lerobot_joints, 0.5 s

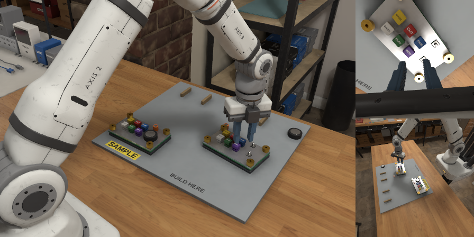R joints 13 36 101 0 43 -64, 592 -123 939, 0 0 -100, 77 -63 0, 29. Torso joints 539. Base. Camera -94 -450 1508, 64 52 -57, 63 -78 0
{"j1.pos": 13.1, "j2.pos": 36.3, "j3.pos": 101.1, "j4.pos": 0.1, "j5.pos": 42.6, "j6.pos": -63.9, "grip.pos": 26, "t1.pos": 539.2, "forward.pos": 0.0, "left.pos": 0.0, "turn_left.pos": 0.0}

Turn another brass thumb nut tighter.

{"j1.pos": 16.6, "j2.pos": 35.0, "j3.pos": 103.3, "j4.pos": -0.4, "j5.pos": 41.6, "j6.pos": -123.5, "grip.pos": 26, "t1.pos": 539.2, "forward.pos": 0.1, "left.pos": 0.0, "turn_left.pos": 0.0}
